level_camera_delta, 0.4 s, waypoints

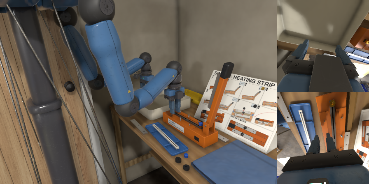R 154 449 924, 0 100 -1, 88 1 48, 25. L 25 434 1171, 0 100 0, 53 0 -85, 94. Base. Camera 1347, -3 34 94, 100 8 0

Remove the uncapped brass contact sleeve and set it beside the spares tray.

R497505598501500500500 L500500500 B500500500
